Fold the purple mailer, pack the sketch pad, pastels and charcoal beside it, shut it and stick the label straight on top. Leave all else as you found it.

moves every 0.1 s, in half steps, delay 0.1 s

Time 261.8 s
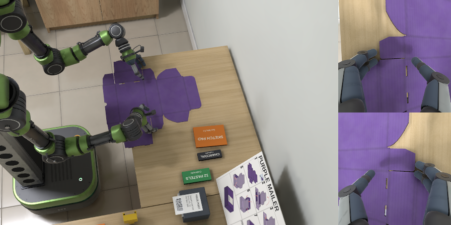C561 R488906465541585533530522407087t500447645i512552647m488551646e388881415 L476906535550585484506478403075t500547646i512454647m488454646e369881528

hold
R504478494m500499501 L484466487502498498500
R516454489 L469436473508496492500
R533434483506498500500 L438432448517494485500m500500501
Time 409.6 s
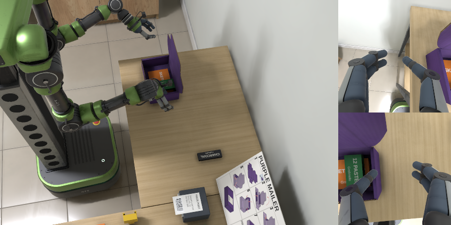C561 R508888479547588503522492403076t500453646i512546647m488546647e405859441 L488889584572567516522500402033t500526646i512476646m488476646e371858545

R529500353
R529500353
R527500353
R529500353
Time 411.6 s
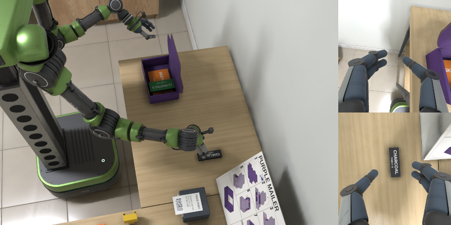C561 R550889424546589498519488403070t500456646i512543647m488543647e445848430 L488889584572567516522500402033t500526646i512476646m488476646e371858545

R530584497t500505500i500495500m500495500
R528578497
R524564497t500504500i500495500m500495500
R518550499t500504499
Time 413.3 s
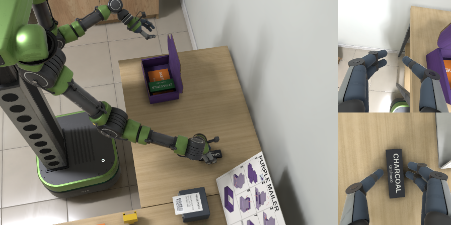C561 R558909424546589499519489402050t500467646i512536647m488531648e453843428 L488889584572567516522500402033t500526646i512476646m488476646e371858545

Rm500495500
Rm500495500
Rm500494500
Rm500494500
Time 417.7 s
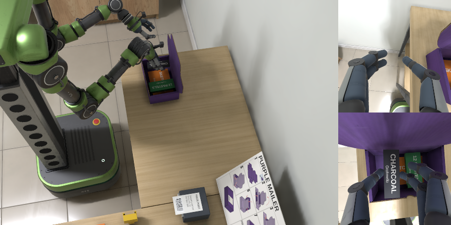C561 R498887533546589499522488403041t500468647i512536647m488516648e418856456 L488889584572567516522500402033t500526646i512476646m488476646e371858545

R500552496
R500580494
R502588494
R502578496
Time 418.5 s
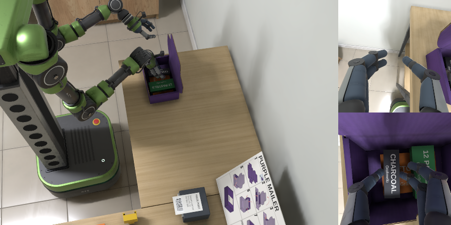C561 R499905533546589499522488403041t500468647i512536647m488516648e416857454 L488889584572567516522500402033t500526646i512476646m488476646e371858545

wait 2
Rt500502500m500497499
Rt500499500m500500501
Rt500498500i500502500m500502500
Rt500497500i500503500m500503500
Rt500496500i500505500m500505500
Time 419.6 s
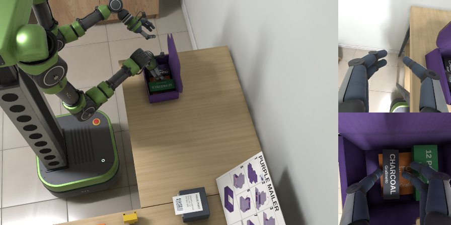C561 R499906532546589500522488403054t500463647i512542647m488527647e416857454 L488889584572567516522500402033t500526646i512476646m488476646e371858545

R498488500i500502500m500504499e502488502 L498488500e500490500
R498470500t500499499i500497500m500496500e502472502 L498470500e500472500
R498450500t500500499i500494500m500494501e502456502 L498452498e500456500
R498440500t500502500i500493500m500495501e502446502 L498440498e502448500
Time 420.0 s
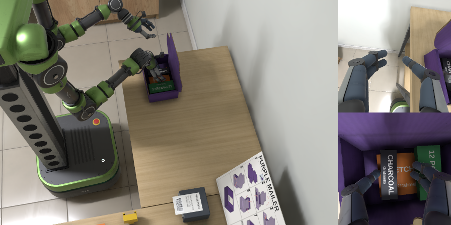C561 R499905533546589499522488403067t500459645i512546647m488541646e416855454 L488887584572567516522500402033t500526646i512476646m488476646e371857545

R498438498t500503501i500493500e502444502 L498438498e502444500
R498448498i500494500e502444500 L498448498e500444500
R500466498t500502501e502458500 L500466498e500458500
hold
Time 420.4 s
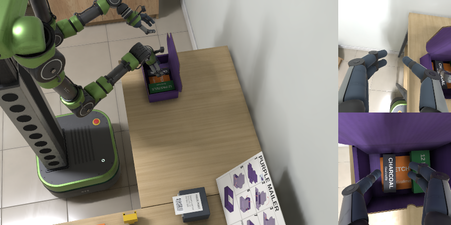C561 R498895533546589499522488403058t500462645i512538647m488536647e416847454 L488878584572567516522500402033t500526646i512476646m488476646e371849545

L498494498
hold
hold
R496448490t500505500i500495500m500495500 L504496498500512494500t500506500i500493500m500493500
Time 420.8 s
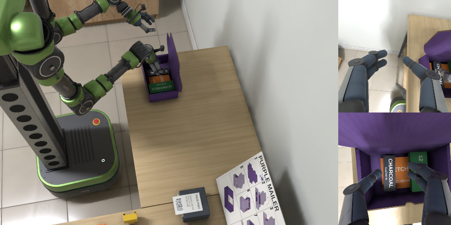C561 R499894533546589499522488403056t500463645i512536647m488536647e416844454 L488876584572567516522500402033t500526646i512476646m488476646e371846545

R493408476t500501500i500499500m500499500 L510498496498524488500
R498398436t500509499i500493499m500493499 L514498497499536482500
R502424394t500503500i500497500m500497500 L516498497497540480500m500498500
R509454360t500510498i500492499m500492499 L518496497497540480500
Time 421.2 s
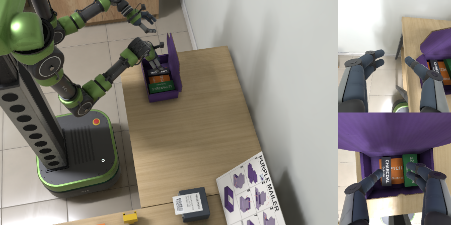C561 R498882527546589500522488403047t500468645i512532646m488532646e415844453 L489876583578562506509498400045t500532646i512469647m488469646e374846546

R512470344t500499500i500500501m500500501 L518496495497540480500
R514478340i500501500m500501500 L518496495499540480500
R514482340 L518496497499540480500
R516482340500498498500 L518496497497538480500
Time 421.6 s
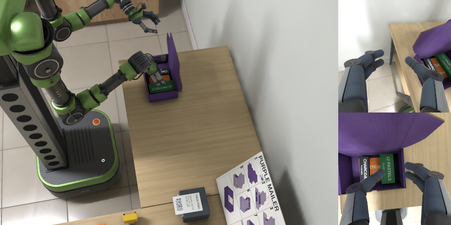C561 R500876503546589500522488403044t500469645i512530647m488530647e408846444 L493876582584553487487497401046t500532646i512469647m488469646e381846551

R518484345504494494500 L518498497497538480500
R527488365513480482500 L520498493497538480500
R536494391523466473500 L522498487497536482500
R545500428533452461500 L525500479499530484500
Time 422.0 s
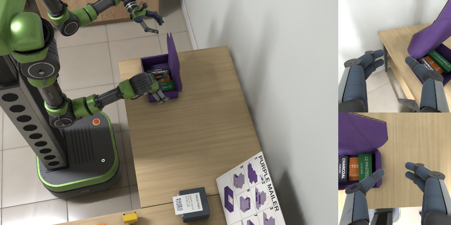C561 R504874480550586507528491404045t500468645i512531646m488531646e400846440 L496875581584543468466498406046t500532646i512469647m488469646e389844559

R550502458538446455500 L525502469498524490500
R551504480542444451500 L525504463500514492500
R550504490542442451500 L525504461500508496500
R552506496544442452500 L524504459
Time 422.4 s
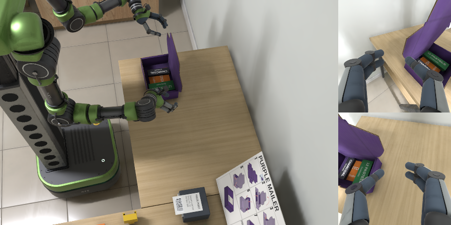C561 R512875474561568540554501416045t500468645i512531646m488531646e401846441 L500876576582538457454500411046t500532646i512469647m488469646e395843563

R552506506542444451500 L522504459
R543506532533456461500 L520504459
R530508557521472475500 L515504461
R515508577511486486500 L511502466
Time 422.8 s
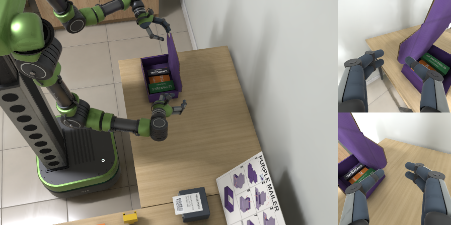C561 R520875475559544568575502433045t500468645i512531646m488531646e414845439 L504876571582537457453500412046t500532646i512469647m488469646e396843562

R507508582 L507500470
R499506576500498498500 L505498472
R494502564 L505498474
R495500540 L505498480
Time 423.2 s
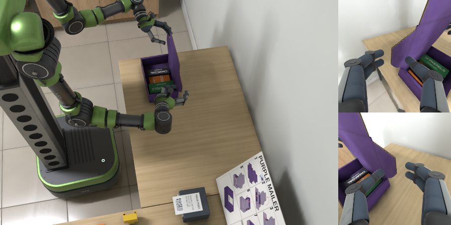C561 R522877489557537573579500438045t500468645i512531646m488531646e418845440 L506877565582537457453500412046t500532646i512469647m488469646e395843560

R495500520
hold
hold
hold
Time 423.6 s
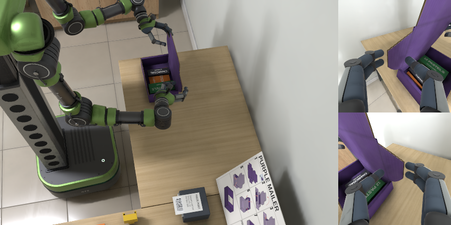C561 R521877493557538573579500438045t500468645i512531646m488531646e418845441 L506877563582537457453500412046t500532646i512469647m488469646e395843559

Rt500503500i500496500m500496500 Lt500495500i500504500m500504500
R498500500t500504500i500495500m500495500 L498500500500502500500i500505500
Lt500495500i500505500m500505500
Rt500504500i500495500m500495500 Lt500494500i500505500m500505500
Rt500504500i500496500m500495500 Lt500494500i500505500m500504500
Rt500504500i500496500m500495500 Lt500494500i500505500m500504500
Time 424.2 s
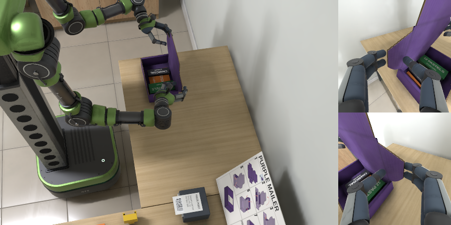C561 R521877493557538573579500438037t500472645i512526646m488526646e418845441 L506877563582537456453500412035t500526646i512474646m488474646e396843560

Rt500504500i500496500m500495500 Lt500494500i500505500m500504500
R494498500t500504500i500496500m500499500 L496498498500498500500t500494500i500505500m500504500
R482500501500508500500t500504500i500496500m500501500 L484498491500492500500t500494500i500505500m500504500
R466500505500520500500t500504500i500496500 L473500483500482500500t500494500i500505500m500504500
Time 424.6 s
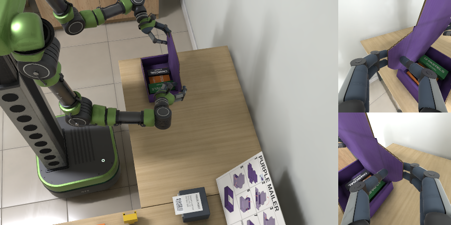C561 R521877493557538573579500438027t500477645i512521646m488522647e417845441 L506877563582537456453500412022t500519646i512480646m488479646e396843559

R454500510500534500500t500504501i500496501 L465500475500470500500t500494500i500505500m500504500
R447500516500546500500t500504501i500496501 L461500469500460500500t500494500i500505500m500499500
R449500524500554498500t500504500i500495500 L465500463500452500500t500499500i500505500
R453502530500558498500t500506500i500494500 L469502459500448500500i500505500
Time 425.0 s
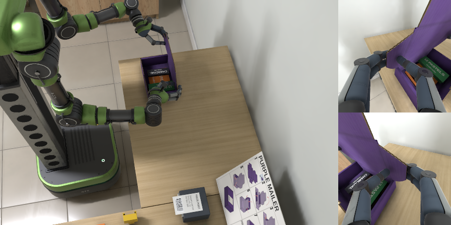C561 R516877494567538563569500427022t500482646i512517647m488525647e405846441 L502877560587538467465500406013t500512646i512485647m488479647e385845553

R461502535502558498500t500506500i500498500 L478502455500446500500t500502500i500505500
R469502539502556500500t500505500i500498499 L486502453500446500500t500498499i500501499m500503499
R478502543500554500500t500506500 L494502452500446498500t500491497i500507497m500507498
R486500546500550500500t500506500 L502502452500448498500t500484493i500512495m500512496
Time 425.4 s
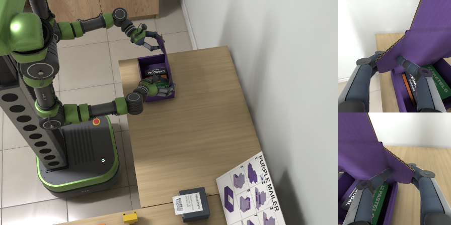C561 R510878499584538539543500409016t500488646i512518648m488525647e389845437 L499878554592538494493500400013t500512646i512487647m488478647e369845545

R492498544500544498500t500505500 L508502454500450498500t500482491i500516494m500515495
R497496540502536496500t500505497i500493498m500493498 L514500454500454498500t500488493
R497496530502524496500t500510493i500483494m500486496 L511498462500468498500t500493497i500517493m500514496
R497496522t500514490i500476491m500481494 L507500472t500495498i500519492m500513496
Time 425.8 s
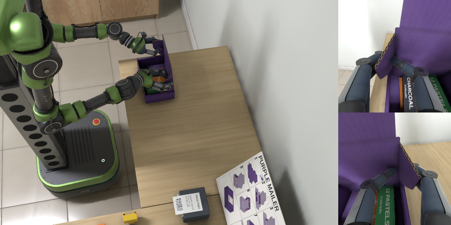C561 R509878504591538516518499402014t500494645i512524649m488528647e389844432 L500878549590538521522501402000t500498640i512487647m488482645e360844546

R488504512502504492500t500511493 L495506480500496494500i500521491m500511497
R476512507503498486500t500507497i500474491m500490497 L483514485502502488500t500494497i500522490m500509497
R468518503503496482500t500505498 L475520485505504484500
R468520503503496482500m500489497 L472524487505504484500
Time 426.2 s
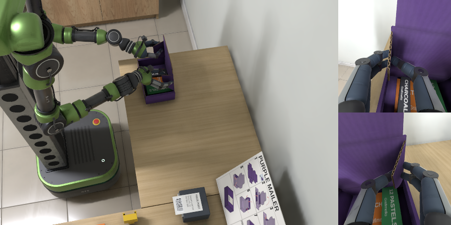C561 R508879505593534511511500401003t500502640i512525649m488519645e390844431 L500878546589535528530500405000t500499641i512484648m488484645e359844548

R474520503501496486500t500505497 L476526487505504484500
R482520503500498488500m500490497 L480528489505504486500i500524490
R484518505500496490500t500506496 L482530491505506486500
R486520503500496492500m500491497 L482532493505506486500t500493495i500520492m500510496
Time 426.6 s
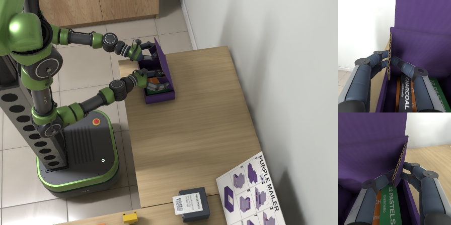C561 R504881504596525512512500401002t500502641i512525649m488518645e388844429 L496880546593525528529500404000t500499641i512484647m488484645e356843548

R488520506500494492500 L480536495505510486500
R490520506502492490500 L482538499505512484500
R488522502503490486500 L480540503505514482500t500493496i500519493
R484526497503486480500m500493497 L482540507503518480500
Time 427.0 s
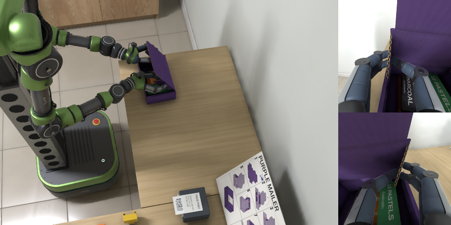C561 R502884503597520513513500401001t500502640i512524649m488517645e387843428 L492884545595516525526501403000t500499640i512485647m488484645e354843548

R482532491505484476500 L484538511503522480500
R485536485505482474500i500477492 L487534516501528482500
R487534482505482474500i500479493 L489534518501532484500
R491532482505484476500t500508496m500492497 L489532518500534488500
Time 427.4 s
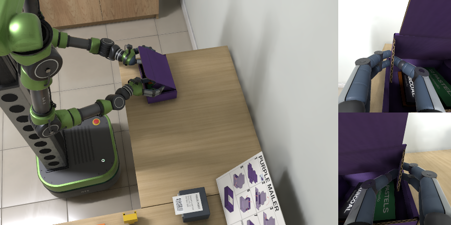C561 R499888502597509520520500402000t500502640i512519648m488516645e386844429 L489888546599504515515500401000t500501641i512486647m488485645e357844545

R493522486505488484500i500484495m500491497 L491526514500526492500t500489494i500515495m500507498
Ri500487496
Rt500511494i500489496 Lt500485491i500512495m500503499
hold
